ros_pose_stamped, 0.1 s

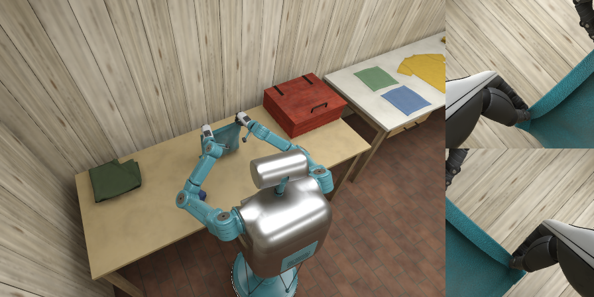R 631 -101 1155, 63 7 -77, 77 9 64, 1, tips 14 36 126, 17 52 126, 5 51 126. L 630 98 1157, 63 -6 -78, -77 7 -63, 0, tips 13 -35 125, 18 -49 125, 4 -49 127. Base. Camera -349 408 2299, 57 -24 -78, -43 -90 -4
right_pose: {position: {x: 0.6315, y: -0.1007, z: 1.1547}, orientation: {x: 0.626, y: 0.703, z: 0.251, w: 0.226}}
right_gripper: {position: 0.0006}
right_thumb: {thumb_x: 0.0141, thumb_y: 0.0359, thumb_z: 0.1259}
right_index: {index_x: 0.0168, index_y: 0.0516, index_z: 0.1257}
right_middle: {middle_x: 0.0049, middle_y: 0.0513, middle_z: 0.1259}
left_pose: {position: {x: 0.6298, y: 0.0977, z: 1.1573}, orientation: {x: -0.634, y: 0.697, z: -0.250, w: 0.224}}
left_gripper: {position: 0.0000}
left_thumb: {thumb_x: 0.0135, thumb_y: -0.0346, thumb_z: 0.1252}
left_index: {index_x: 0.0179, index_y: -0.0490, index_z: 0.1250}
left_middle: {middle_x: 0.0044, middle_y: -0.0494, middle_z: 0.1268}
base: {forward: 0.0000, left: 0.0000, turn_left: 0.000}

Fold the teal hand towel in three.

right_pose: {position: {x: 0.6114, y: -0.1011, z: 1.1381}, orientation: {x: 0.632, y: 0.710, z: 0.231, w: 0.207}}
right_gripper: {position: 0.0000}
right_thumb: {thumb_x: 0.0171, thumb_y: 0.0617, thumb_z: 0.1160}
right_index: {index_x: 0.0193, index_y: 0.0360, index_z: 0.1199}
right_middle: {middle_x: 0.0050, middle_y: 0.0441, middle_z: 0.1222}
left_pose: {position: {x: 0.6097, y: 0.0974, z: 1.1398}, orientation: {x: -0.640, y: 0.703, z: -0.231, w: 0.205}}
left_thumb: {thumb_x: 0.0167, thumb_y: -0.0580, thumb_z: 0.1166}
left_index: {index_x: 0.0193, index_y: -0.0366, index_z: 0.1201}
left_middle: {middle_x: 0.0049, middle_y: -0.0403, middle_z: 0.1219}
base: {forward: 0.0001, left: -0.0002, turn_left: 0.000}
